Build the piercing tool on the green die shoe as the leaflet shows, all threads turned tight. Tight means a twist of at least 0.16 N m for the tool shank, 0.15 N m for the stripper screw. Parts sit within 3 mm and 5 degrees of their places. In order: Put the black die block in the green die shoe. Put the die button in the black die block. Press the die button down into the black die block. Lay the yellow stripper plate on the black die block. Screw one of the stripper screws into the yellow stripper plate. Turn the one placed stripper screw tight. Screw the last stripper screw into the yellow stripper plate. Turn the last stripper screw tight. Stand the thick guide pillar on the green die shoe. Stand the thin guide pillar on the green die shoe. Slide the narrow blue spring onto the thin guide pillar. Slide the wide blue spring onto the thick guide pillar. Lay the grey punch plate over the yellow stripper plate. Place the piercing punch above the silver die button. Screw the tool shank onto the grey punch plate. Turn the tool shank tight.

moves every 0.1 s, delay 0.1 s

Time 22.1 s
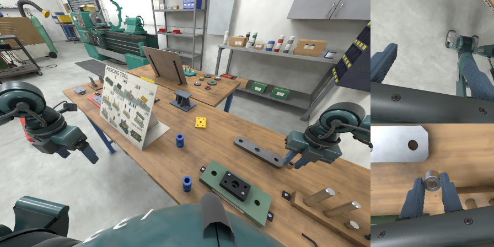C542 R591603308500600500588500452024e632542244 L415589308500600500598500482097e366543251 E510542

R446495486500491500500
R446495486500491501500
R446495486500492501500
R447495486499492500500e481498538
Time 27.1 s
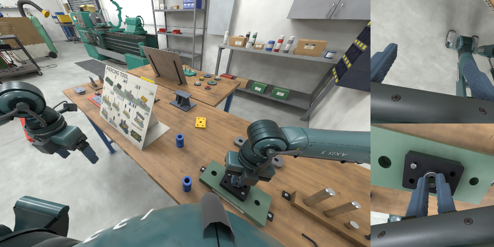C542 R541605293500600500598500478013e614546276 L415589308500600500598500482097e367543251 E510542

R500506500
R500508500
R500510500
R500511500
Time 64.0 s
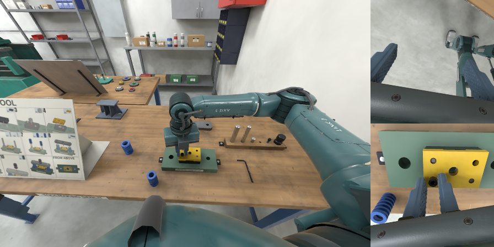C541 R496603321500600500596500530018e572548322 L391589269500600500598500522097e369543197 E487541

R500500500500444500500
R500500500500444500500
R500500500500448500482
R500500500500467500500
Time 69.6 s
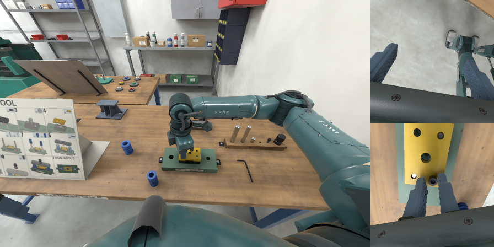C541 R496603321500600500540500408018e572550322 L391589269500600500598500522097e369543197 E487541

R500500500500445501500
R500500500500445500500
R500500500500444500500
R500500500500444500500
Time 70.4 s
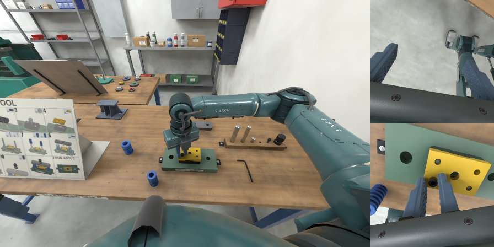C541 R496603320500600500587500549018e572548322 L391589269500600500598500522097e369543197 E487541

R500500500501444500500
R500499500500448500482
R500499500499467500500
R500500500500488500500
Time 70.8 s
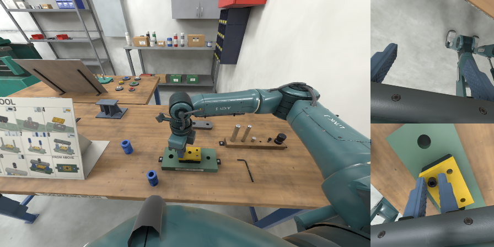C541 R496602320500600500523500597014e572545322 L391588269500600500598500522097e369543197 E487541

hold
R500500501500500500500
hold
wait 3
R500500501500523500500
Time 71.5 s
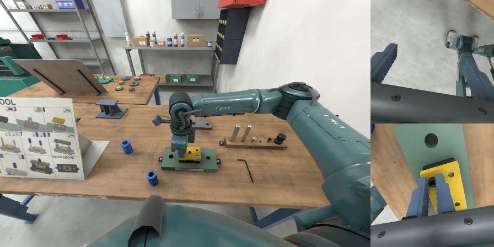C541 R496602320500600500512500599012e572545322 L391588269500600500598500522097e369543197 E487541

R500500501500547500500
R500500501500556500500
R500501500500556500500
R500501500500556500500
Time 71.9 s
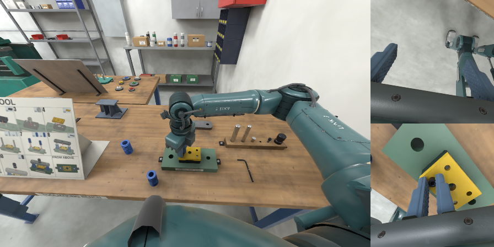C541 R496602321500600500562500578012e572546322 L391588269500600500598500522097e369543197 E487541

R500501500500555500500
R500501500500555500500
R499501499500555500500
R499501499500556500500
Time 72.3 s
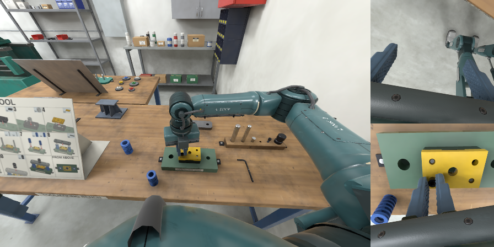C541 R496602321500600500600500506012e572547322 L391588269500600500598500522097e369543197 E487541

R498501499499556500500
R498501499499556500500
R498501500500555501500
R498501500500555501500
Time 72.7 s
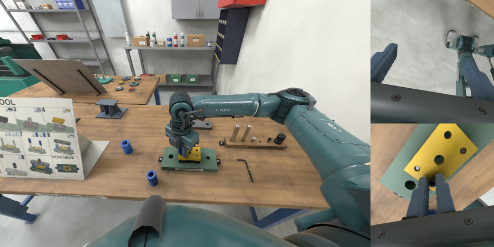C541 R497602321500600500571499430012e572549322 L391588269500600500598500522097e369543197 E487541

R497501500500556501500
R497501500500556500500
R497501501500556500500
R497501501500555501500
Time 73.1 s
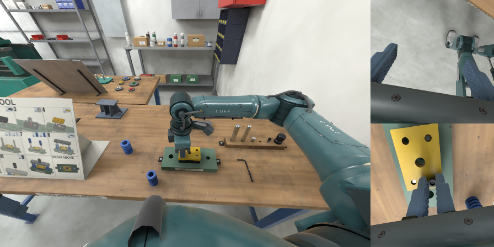C541 R497602320501600500496500400012e572551322 L391588269500600500598500522097e368543197 E487541

R497501501501556501500e500500500
R497501502501556501500
R498501502500555501500
R498501502500556501500
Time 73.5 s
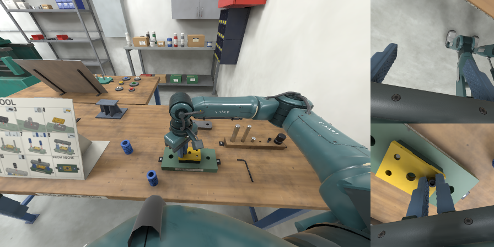C541 R497603320500600499423500436012e572552322 L391588269500600500598500522097e369543198 E487541

R498501503501556500500
R498501503501556500500
R499501503501556500500
R499501503501556500500
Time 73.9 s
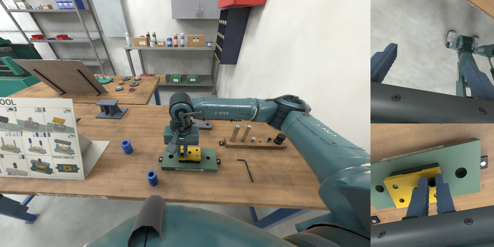C541 R496603320500600499401500514012e571554321 L391588269500600500598500522097e369543198 E487541

R499501503501556500500
R500501503500556500500
R500501502500552500504
R500501502500533499500
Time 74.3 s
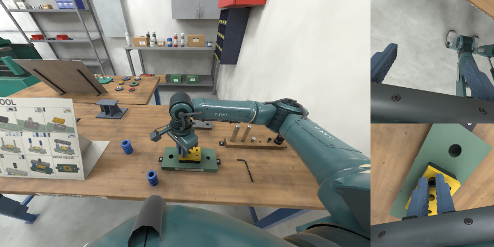C541 R496603320499600499444500583012e571557321 L391588269500600500598500522097e369543198 E487541

R500501502500509499510
R501501502501480500506
R500500500501456500500
R500499499500446500500
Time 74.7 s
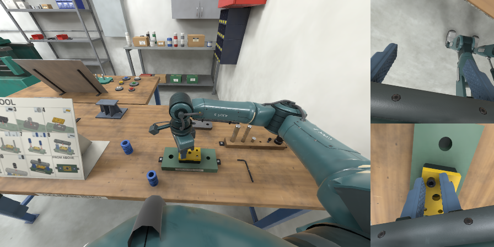C541 R496603321500600500458500591019e571558320 L391588269500600500598500522097e369543197 E487541

R500500500500444500500
R500500501500444500500
R500500500500444500500
R500500499500444500500
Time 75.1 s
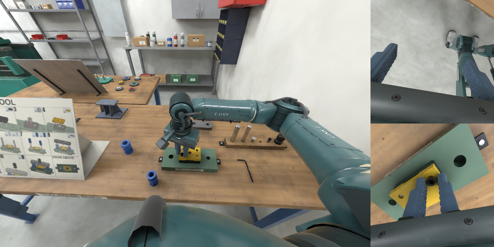C541 R496603321500600500405500531018e571555321 L391588269500600500598500522097e369543197 E487541

R500500499500444501500
R500500500500445501500
R500500501500444500500e500492501
R500500500500444500500
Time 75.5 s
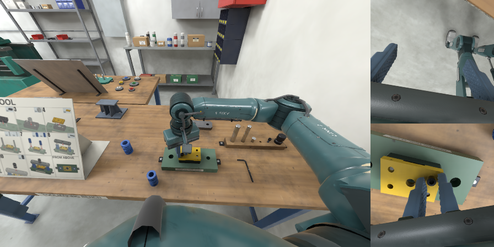C541 R496603320499600500413499450018e572554321 L391588269500600500598500522097e369543197 E487541

R500500500500445500500
R500500500500445500500
R500500500500444500500
R500500500500444501500
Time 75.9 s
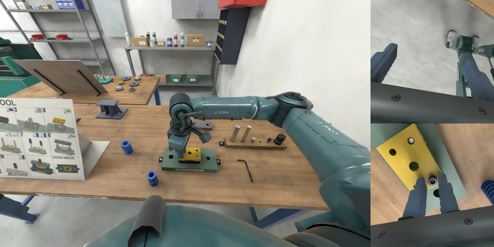C541 R496603321500600500479500402018e572551322 L391589269500600500598500522097e369543197 E487541

R500500500500444501500
R500500500500444500500
R500500500501445500500
R500500500500445500500
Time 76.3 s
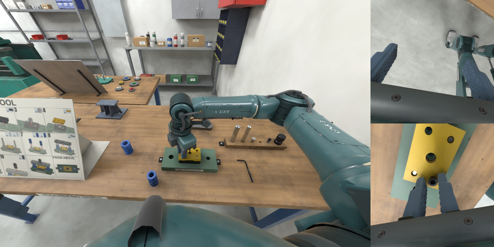C541 R496603320500600499559500419018e572550322 L391589269500600500598500522097e369543197 E487541

R500500500500444500500
R500500500500444500500e499492501
R500500500500444500500
R500500500500444500500
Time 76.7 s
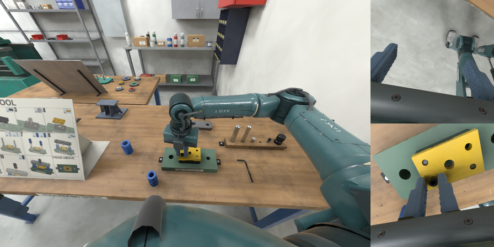C541 R496603320500600500599500489018e572548322 L391589269500600500598500522097e369543197 E487541

R500500500500444501500
R500500500500444501500
R500500500500445500500
R500500500500445500500
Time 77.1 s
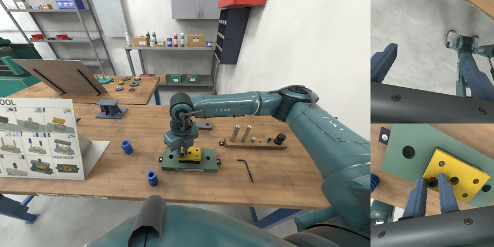C541 R496603320499600500574501567018e572547322 L391588269500600500598500522097e369543197 E487541

R500500500501448500482
R500500500501467500500
R500500500500487500500
hold
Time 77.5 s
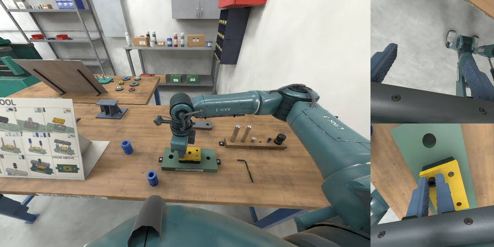C541 R496603320499600500515500599011e572546322 L391588269500600500598500522097e369543197 E487541

hold
hold
hold
R500500501500523500500
R500500501500547500500
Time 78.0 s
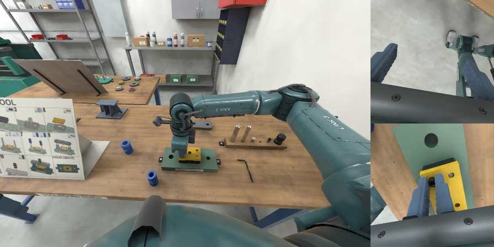C541 R496603320500600500516500599011e572546322 L391588269500600500598500522097e369543197 E487541

R500500501500555500500
R500500500500555500500
R500500500500556500500e499500500
R499500500499556500500
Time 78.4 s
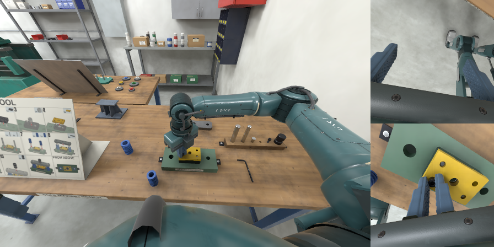C541 R496603320500600500583500556011e572547322 L391588269500600500598500522097e369543197 E487541

R499500500499556500500
R499500500500556500500
R499500500500556500500
R499500500500556500500
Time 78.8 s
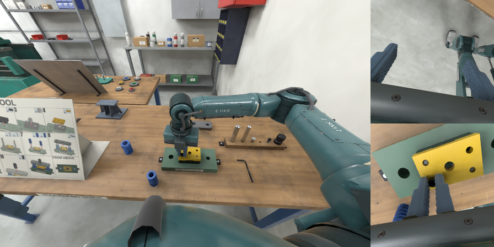C541 R496603321500600500597500475011e572548322 L391589269500600500598500522097e369543197 E487541

R498500500500555500500
R498500500500555500500
R498500500500556501500
R498500500500556501500
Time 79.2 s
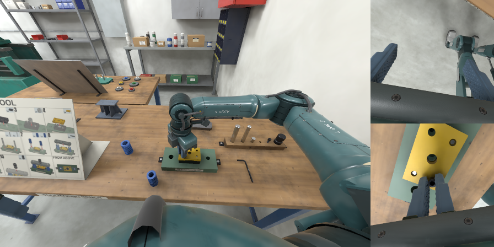C541 R497603320500600500547500412011e572550322 L391589269500600500598500522097e369543197 E487541

R498500501500556500500
R498500501500556500500e499501500
R498500501500556501500
R498500501501556501500
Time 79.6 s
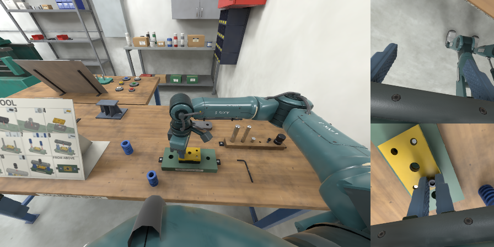C541 R497604320500600499465499406011e572552322 L391589269500600500598500522097e369543197 E487541

R498500501501556500500
R498500502500556500500
R498500502500555500500
R498500502501556500500
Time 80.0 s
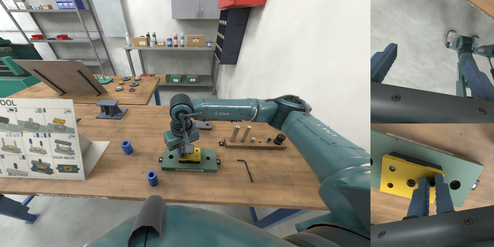C541 R496604320500600499407500463011e572554321 L391589269500600500598500522097e369543197 E487541

R499500502501556500500
R499500502501556500500
R499500502500556500500
R499500502500556500500
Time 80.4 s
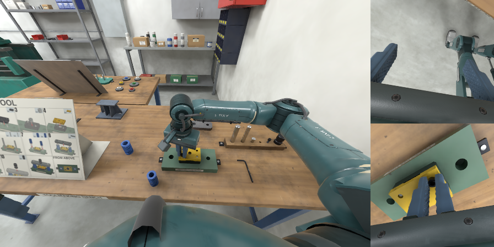C541 R496604320500600499410500544011e572556321 L391589269500600500598500522097e369543197 E487541

R500500502500556500500
R500500500500500500500
hold
hold
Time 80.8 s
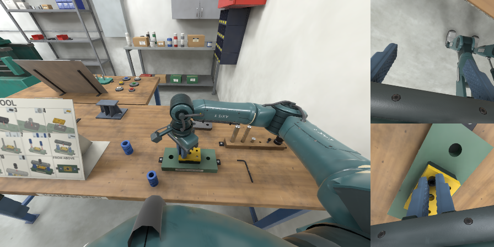C541 R496604320500600499429500570011e572558320 L391589269500600500598500522097e369543197 E487541

hold
hold
R499500500500504500500
R499500500500523500500
R500500500500540500512
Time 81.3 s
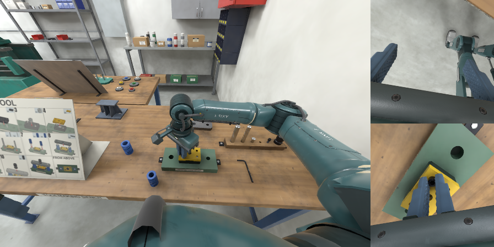C541 R496604320500600499429500570011e571558320 L391589269500600500598500522097e369543197 E487541

R500500500500532500500
R500500500500514500500
hold
hold
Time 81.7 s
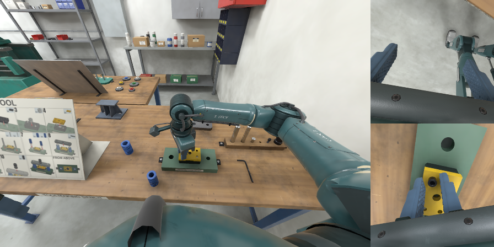C541 R496604320499600500462500593023e571559320 L391589269500600500598500522097e369543197 E487541

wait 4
R501501500
hold
hold
hold
R500497500
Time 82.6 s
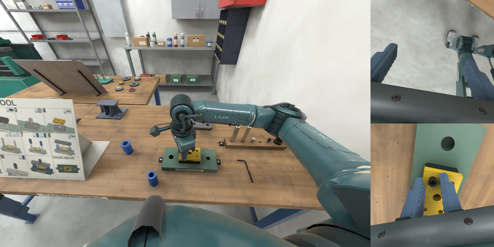C541 R496604320499600500462500593023e572560320 L391589269500600500598500522097e369543197 E487541

R501493500500499500500
R505485501500496500500
R512480502500490500500
R526485504500476500500
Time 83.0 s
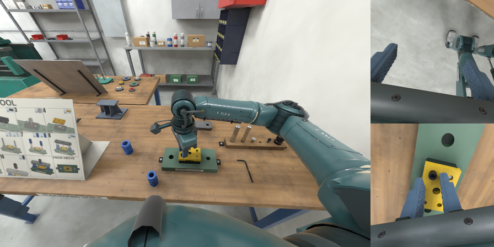C541 R498599320499600500458500591023e572558320 L391589269500600500598500522097e369543197 E487541

R540494506500463500500
R546499508500457500500
R548501508500454500500
R549501508500453500500
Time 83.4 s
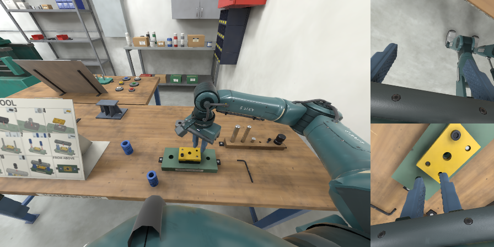C541 R515597323499600500417500556023e587554316 L391589269500600500598500522097e369543197 E487541

R550500507500453500500
R550500508500454500500
R549501508500454500500
R548501508500454500500
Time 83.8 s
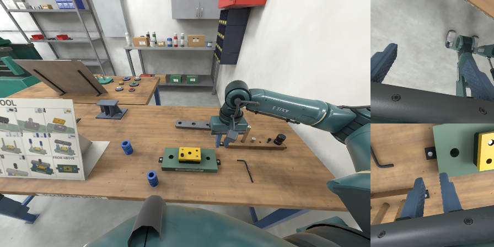C541 R537597327499600499401499490023e606551304 L391589269500600500598500522097e369543197 E487541

R549500508500453500500
R550500508501453500500
R550500508501453500500
R549501509500453500500
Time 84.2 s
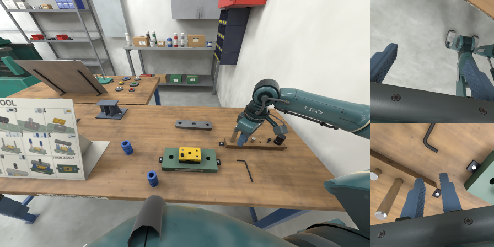C541 R558597330500600500430499428023e619548289 L391589269500600500598500522097e369543197 E487541

R548501510500453500500
R547500513501453500500
R545500517501454500500
R544500520500454499500
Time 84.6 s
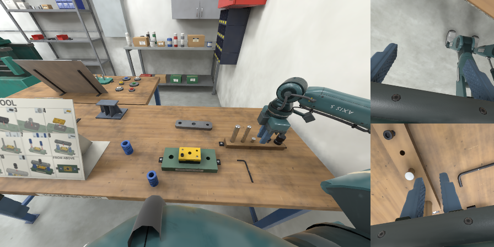C541 R579597335499600500492500400023e626544277 L391589269500600500598500522097e369543197 E487541

R541501522500456499500
R530503518500466500500
R519505511501478500500
R509504505501489499500
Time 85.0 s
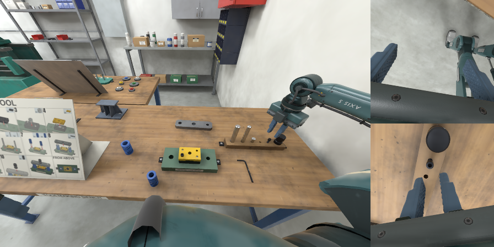C541 R595598343499600499546500411023e626543275 L391589269500600500598500522097e369543197 E487541

hold
hold
hold
hold
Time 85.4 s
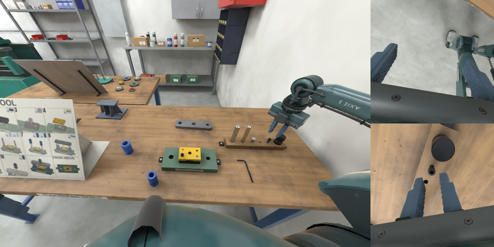C541 R596599344500600500552500414023e626544275 L391589269500600500598500522097e369543197 E487541

R499505500
R499511501
R499516500
R500518500
R500516500
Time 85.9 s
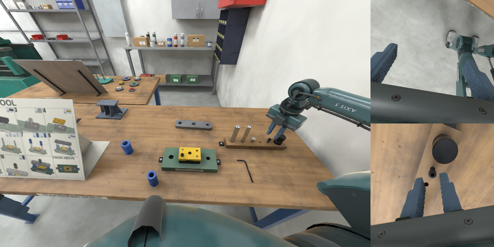C541 R596603344500600500552500414023e626544275 L391589269500600500598500522097e369543197 E487541

R500512500
R500507500
R500504500
hold
